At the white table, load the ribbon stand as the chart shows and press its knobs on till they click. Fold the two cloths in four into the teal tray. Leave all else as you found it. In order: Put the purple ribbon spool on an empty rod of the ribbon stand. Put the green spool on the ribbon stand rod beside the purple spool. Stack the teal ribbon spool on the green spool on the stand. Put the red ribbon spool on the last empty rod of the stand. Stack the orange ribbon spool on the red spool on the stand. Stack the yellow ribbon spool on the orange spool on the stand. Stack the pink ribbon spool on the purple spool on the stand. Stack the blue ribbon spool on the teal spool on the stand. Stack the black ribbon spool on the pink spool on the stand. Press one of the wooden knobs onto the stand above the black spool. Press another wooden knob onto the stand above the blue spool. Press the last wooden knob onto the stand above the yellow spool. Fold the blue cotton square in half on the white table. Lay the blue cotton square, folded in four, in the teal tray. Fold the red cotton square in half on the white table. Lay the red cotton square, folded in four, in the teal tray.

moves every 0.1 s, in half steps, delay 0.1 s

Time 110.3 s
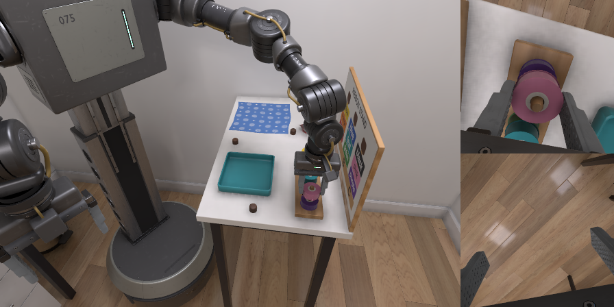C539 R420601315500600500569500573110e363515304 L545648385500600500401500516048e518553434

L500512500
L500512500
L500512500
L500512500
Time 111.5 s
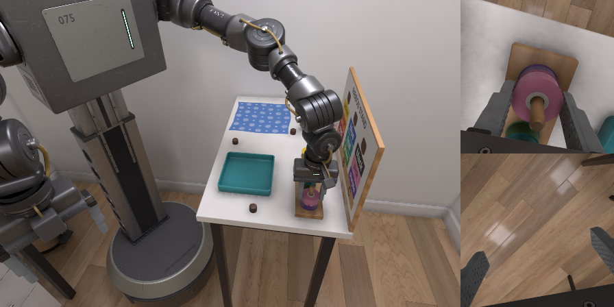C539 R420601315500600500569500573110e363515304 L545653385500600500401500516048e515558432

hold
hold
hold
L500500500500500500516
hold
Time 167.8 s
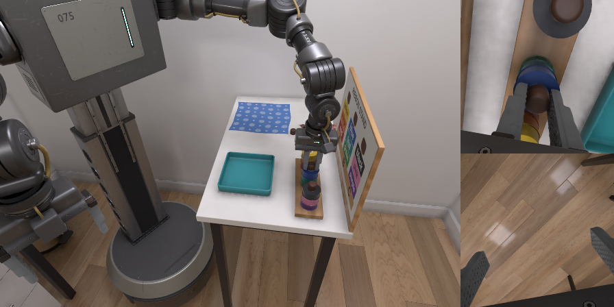C539 R420601315500600500569500573110e363514304 L549643406500600501401500516023e531545456

hold
L500494502
hold
hold
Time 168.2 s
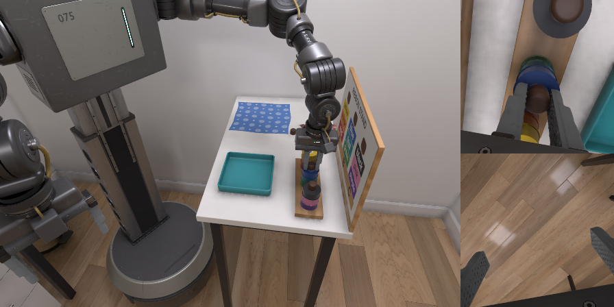C539 R420601315500600500569500573110e363514304 L549643406499600501401499516023e532545456

hold
L498498500
hold
hold
L500498500
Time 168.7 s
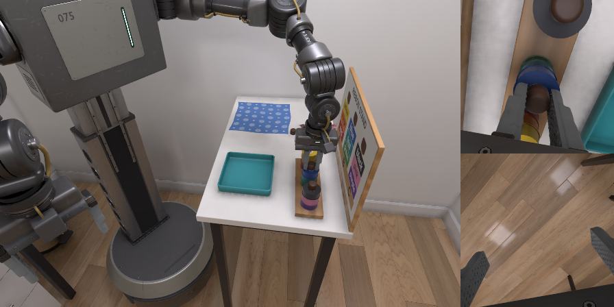C539 R420601315500600500569500573110e363514304 L549643406500600501401500516023e532545457

L500498500500500500515
hold
hold
hold
hold
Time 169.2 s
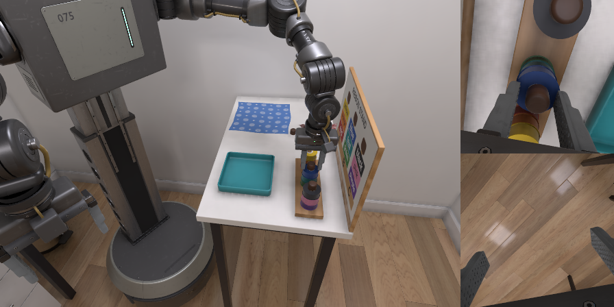C539 R420601315500600500569500573110e363514304 L549643406500600501401500516038e532545456

hold
L500486502
L500468502
L499456512
L499456528500498502500
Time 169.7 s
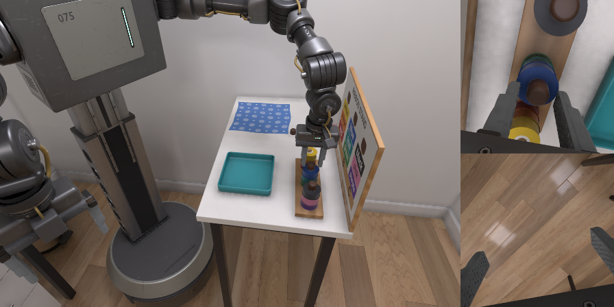C539 R420601315500600500569500573110e363514304 L549639406500600500401500516038e532543457

L497474560500496502500
L495494586500496500500
L494504600500496500500
L494504600498494500500
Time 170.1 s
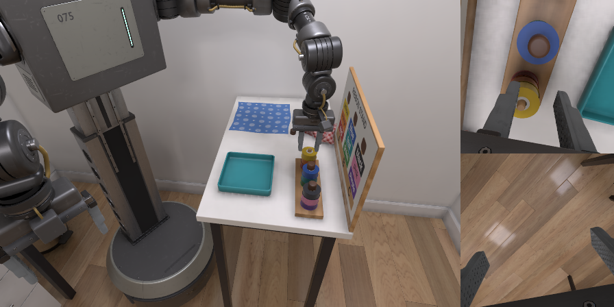C539 R420602315500600500569500573110e363514304 L548635420500600500401500514038e536538471

L496510600500494500500
L500518599500494502500
L504524597500494502500
L506526596500492500500
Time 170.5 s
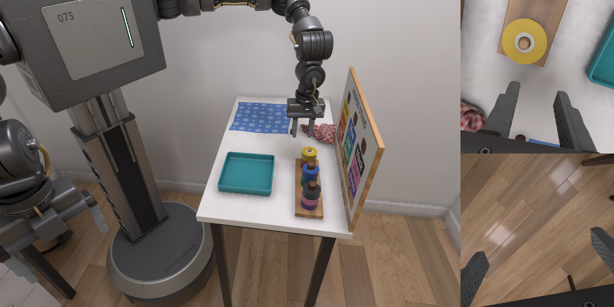C539 R420601315500600500569500573110e363514304 L548637441499600499400499509038e538539491

L506526596500492500500
L506528596500494500500
L506530596502494500500
L506530594500494500500
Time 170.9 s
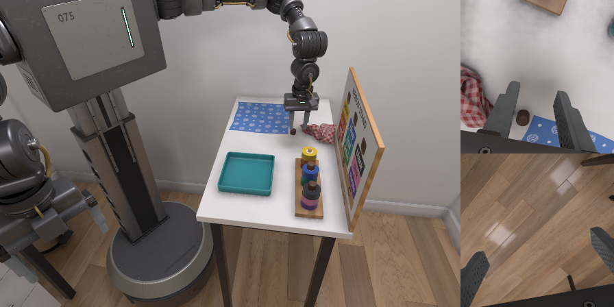C539 R420601315500600500569500573110e363514304 L549643461500600500400500504038e536542510

L506538594e480508566
L507544586
L506550561
L503554537
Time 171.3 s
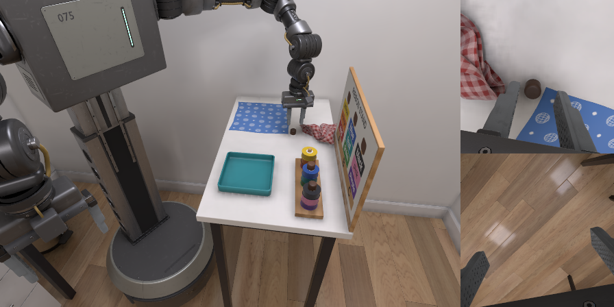C539 R420601315500600500569500573110e363514304 L551652480499600499400499502038e532544523

L502548514
L500538502
L500528500
L500518500
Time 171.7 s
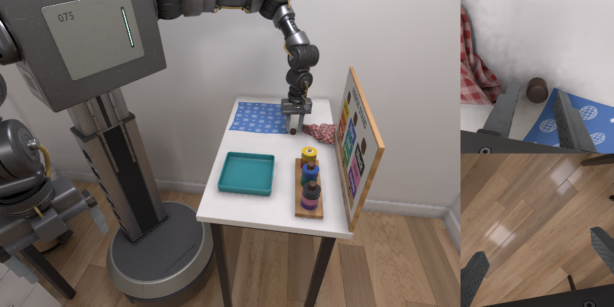C539 R420601315500600500569500573110e363514304 L551661483499600500400499502038e532548523

L500512500
L500510500
hold
hold
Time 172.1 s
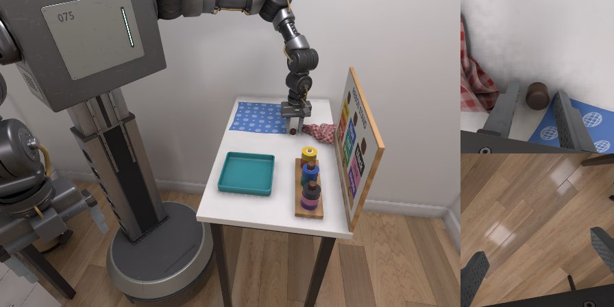C539 R420601315500600500569500573110e363514304 L551664483499600499400499502038e532550522

hold
L500498500500500500462
hold
L500500500
hold
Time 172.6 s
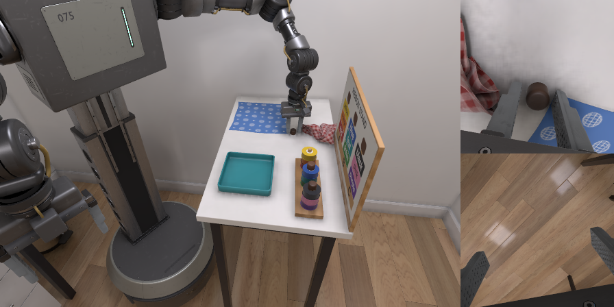C539 R420601315500600500569500573110e363514304 L551664483499600499400499502027e532550522

hold
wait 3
L498486500
L498470500
L500452496
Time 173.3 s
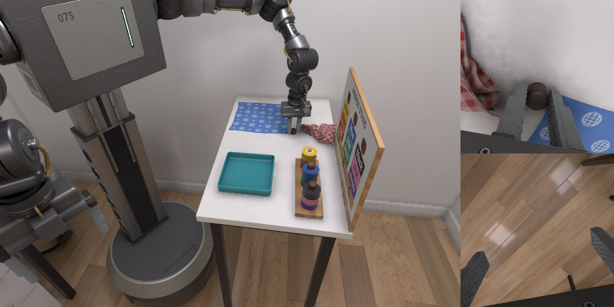C539 R420601315500600500569500573110e363514304 L551663483499600500400499502023e532550522

L499442490
L499438464502502500500
L500442434e517474460
L501446413502502500500e524476436
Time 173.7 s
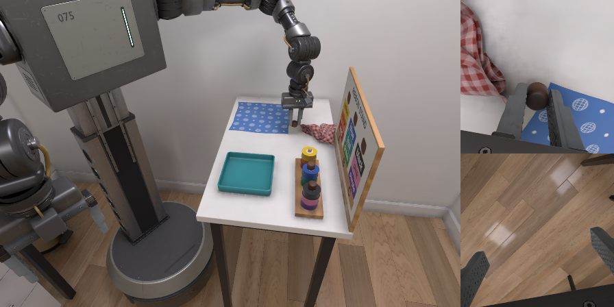C539 R420601315500600500569500573110e363514304 L551652480500600499400500503023e532545524

L499452409502504500500
L501458409
L501462407500506500500
L502464405500506500500
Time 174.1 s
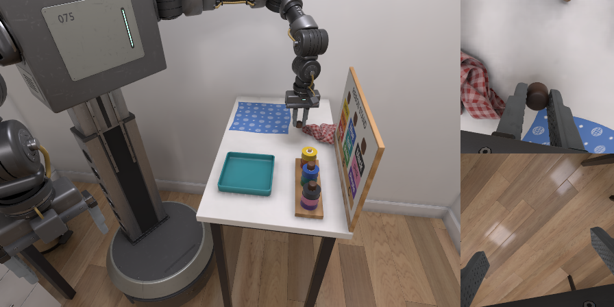C539 R420602315500600500569500573110e363514304 L551641461500600501400500505023e536540511

L502468405500506500500
L504476402500506500500
L506488402
L506500416500502500500
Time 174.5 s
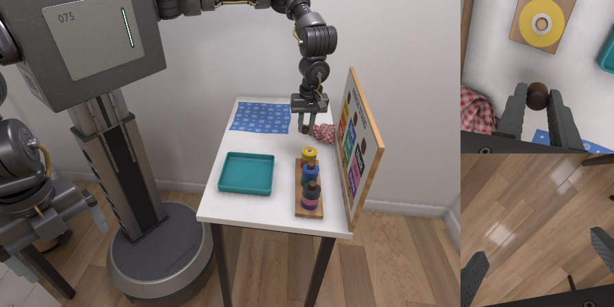C539 R420601315500600500569500573110e363514304 L552635441500600501400500509023e538538493

L504512434
L503522462498502498500
L500526486
L500518498
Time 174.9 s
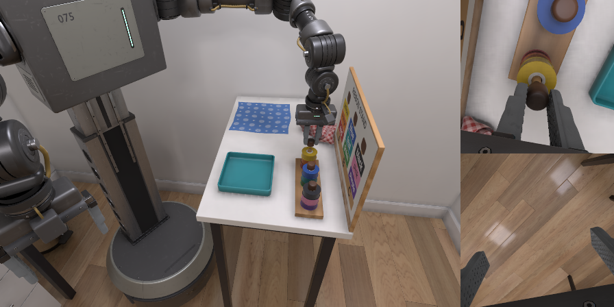C539 R420602315500600500569500573110e363514304 L552637427500600501401500511023e537540478

hold
hold
hold
L500502502
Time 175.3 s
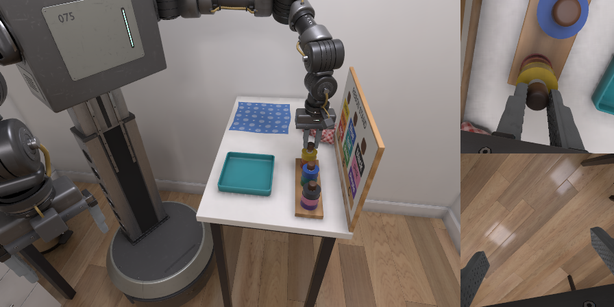C539 R420601315500600500569500573110e363514304 L553639426500600500401500511023e537542478

L500504502500500502500
L500506502
L500504500
L500504500
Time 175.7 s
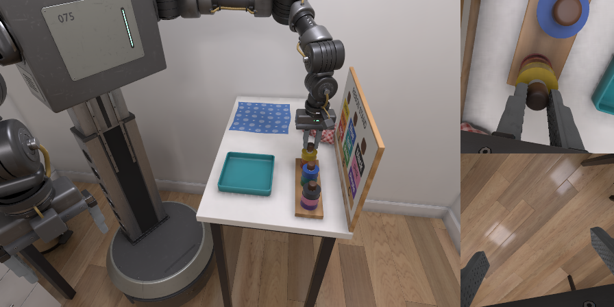C539 R420601315500600500569500573110e363514304 L553640427499600500401499511023e537542478

L500504500
L500506500
L500508500
L500498500
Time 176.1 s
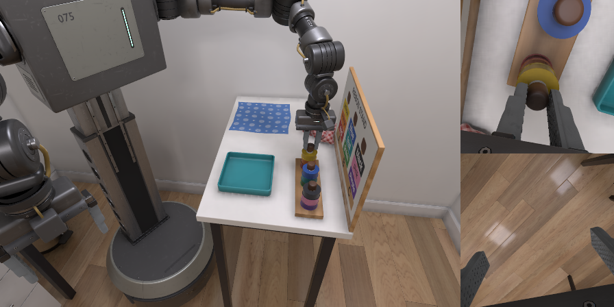C539 R420601315500600500569500573110e363514304 L553641427500600500401500511023e537543478

L500494500
hold
hold
hold
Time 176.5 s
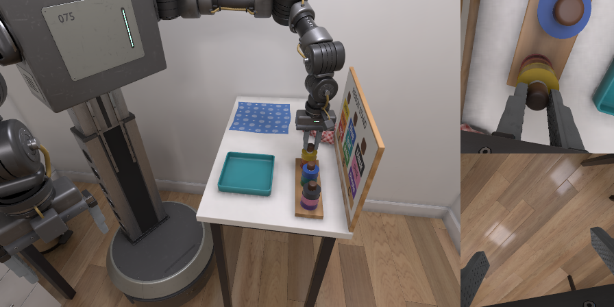C539 R420601315500600500569500573110e363514304 L553641427499600500401499511023e537542478

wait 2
L498500498
L498502498500502498500
L498504498
L498506498
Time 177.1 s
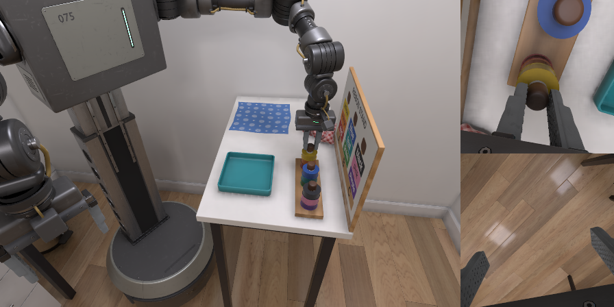C539 R420601315500600500569500573110e363514304 L553641427500600500401500511023e537542478

L498506498
L498506498
hold
L498506498
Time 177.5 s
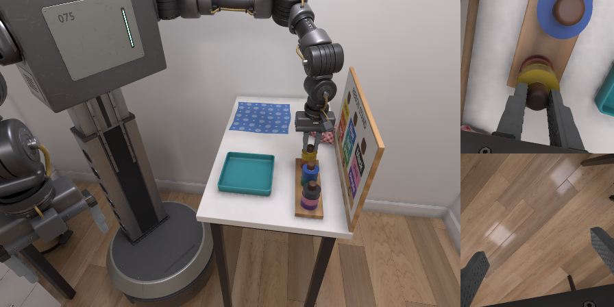C539 R420601315500600500569500573110e363514304 L553642427501600501401500512023e537543477

hold
L500500500
hold
L500500498
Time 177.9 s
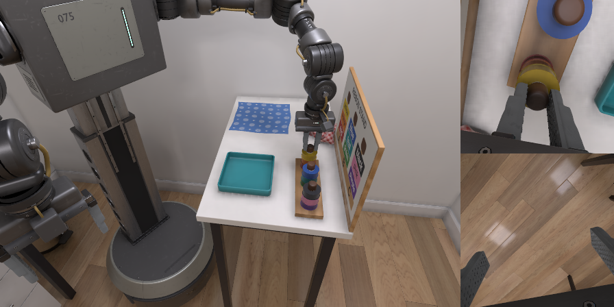C539 R420601315500600500569500573110e363514304 L553642427500600500401500512023e537543477

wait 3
L498502498
L498504498
L498508498
L498512498
L498516498
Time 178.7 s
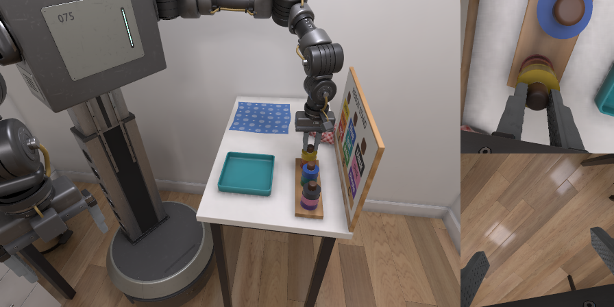C539 R420601315500600500569500573110e363514304 L553642427501600500401501512023e537543477

L498520498
L498524498
L498524498500500502500
L498526500
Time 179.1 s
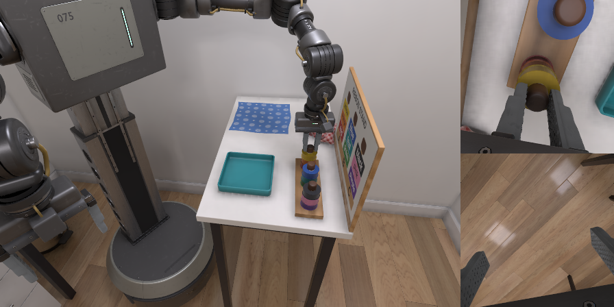C539 R419601315500600500569500573110e363514304 L553642427501600500401501511023e537544477

L498526500
L500526500
hold
hold
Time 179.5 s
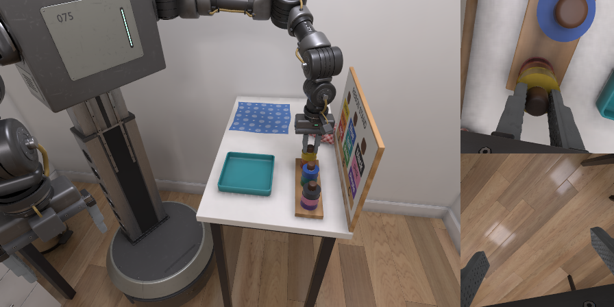C539 R419601315500600500569500573110e363514304 L553644426501600500401501511023e537545476

hold
L500516500
L500512500
L500508500
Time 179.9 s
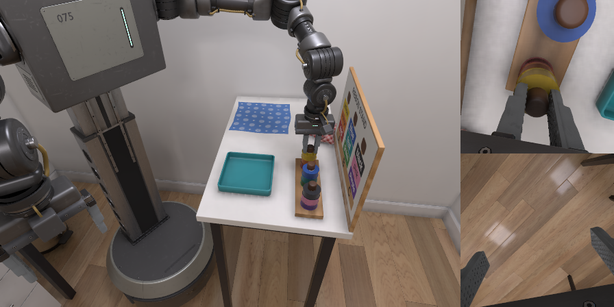C539 R419601315500600500569500573110e363514304 L553644426500600500401500511023e537545476

L500504500
L500500500
L500498500
hold
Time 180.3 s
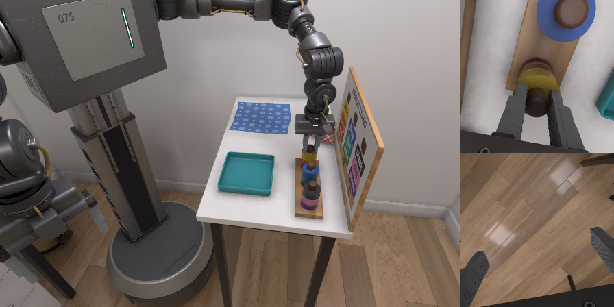C539 R420601315500600500569500573110e363514304 L553644426500600500401500511023e537545477

L500496500
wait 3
L498498500
hold
hold
L500498500
L500498500500500500518
hold
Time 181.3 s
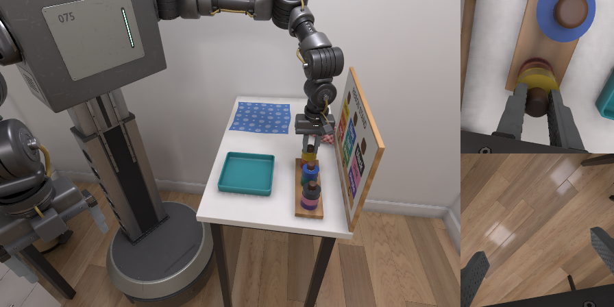C539 R420601315500600500569500573110e363514304 L553644426500600500401500511023e537545477

hold
hold
hold
hold
L500486502
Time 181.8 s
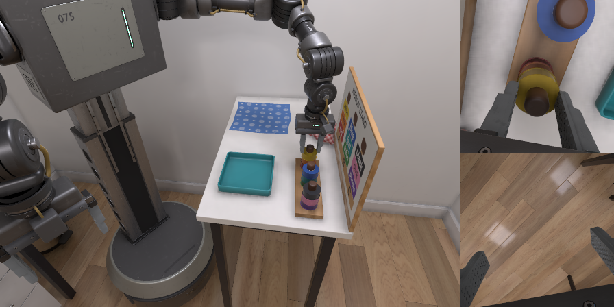C539 R420601315500600500569500573110e363514304 L553644426500600500401500511041e537545477

L498470502
L490454501500496500500
L480448500500490500496
L462456497500478500500
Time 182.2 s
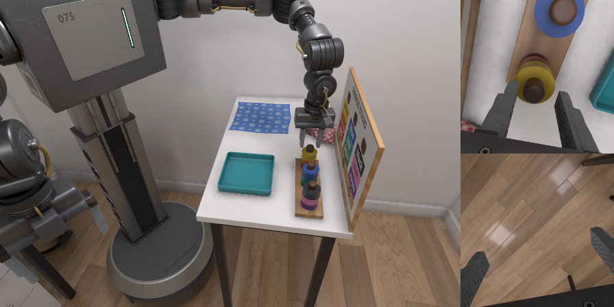C539 R420601315500600500569500573110e363514304 L551637426500600500400500509041e537541478

L444474497500468500495
L440490497500464500500
L446496495500464500500
L452500496500462500500
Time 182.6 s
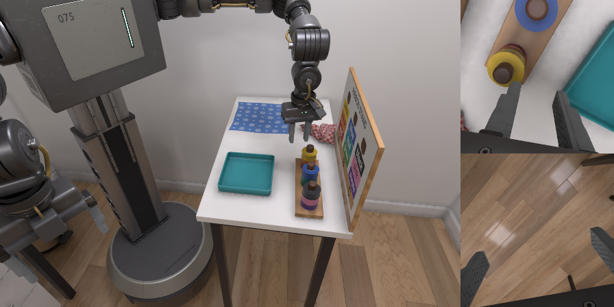C539 R420601315500600500569500573110e363514304 L541632426501600500401501487036e538539481

L454500496500464502500e501494488
Re500500500 L462500497502468502500e500486488
L468498498500474500500e501490488
L474500499500480500500
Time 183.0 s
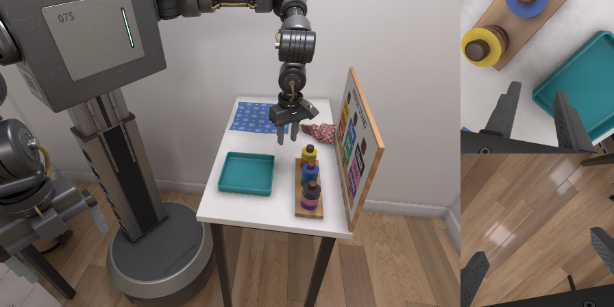C539 R420601315500600500569500573110e363514304 L532632425500600500407500463036e538538480

L482500500500486500500
hold
hold
hold
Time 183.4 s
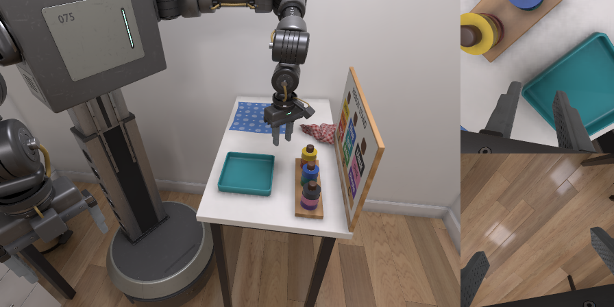C539 R420601315500600500569500573110e363514304 L529632425501600500411501455036e538538479

R500496500 L498496500
R500484500e500484500 L498486500e500486500
R500468500e500468500 L500468500e500468500
R500454502e500456500 L500454500e500456500
R498448502e498452500 L500448500e500452502
